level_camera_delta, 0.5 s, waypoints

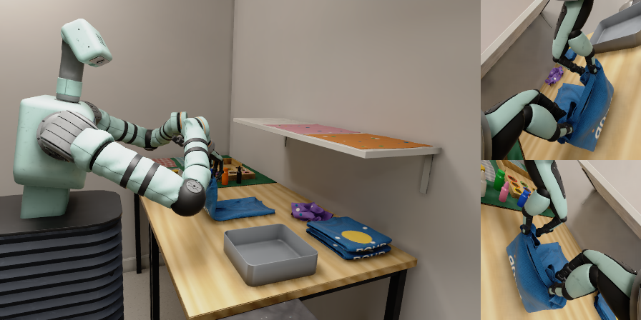R -82 308 1072, -2 100 -2, 68 3 73, 1, tips 13 29 106, 18 41 105, 3 43 106. L -127 308 1169, -3 100 0, -100 -3 0, 1, tips 14 -30 105, 18 -44 106, 6 -43 105. Base. Camera 1242, 1 22 98, 100 -4 0

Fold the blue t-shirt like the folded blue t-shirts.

R527474512498501501499t504537479i497478487m502485492 L527475512500500502499t503466482i497523487m498510494 B500500501
